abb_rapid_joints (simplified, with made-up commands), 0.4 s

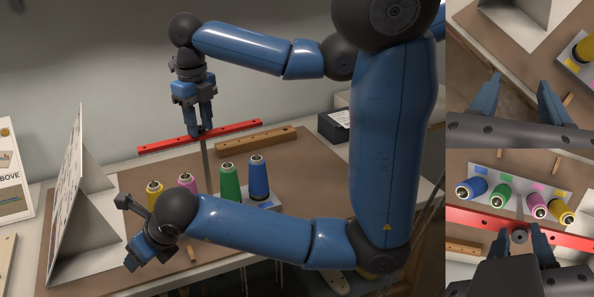R joints -46 58 51 0 -108 -145, 528 241 276, 0 0 -100, -19 98 0, 34. L joints 49 -10 118 19 -74 150, 398 477 118, 58 20 -79, 32 -95 0, 54. Torso joints 733. Base. Camera -212 606 694, 75 -43 -51, -54 -83 -10
T_ROB_R: MoveAbsJ [-45.5,57.8,50.5,0.1,-108.3,-145.2], v10, fine, tool0;
T_ROB_R: g_MoveTo 34.3;
T_ROB_L: MoveAbsJ [49.1,-10.1,117.7,18.9,-74.5,149.6], v10, fine, tool0;
T_ROB_L: g_MoveTo 54.2;
Set_torso [733.4];
Set_base [0.0,0.0,0.0];

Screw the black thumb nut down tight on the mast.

T_ROB_R: MoveAbsJ [-45.5,58.0,50.2,0.1,-108.2,-161.7], v10, fine, tool0;
T_ROB_R: g_MoveTo 0.3;
Set_base [0.0,0.2,0.0];
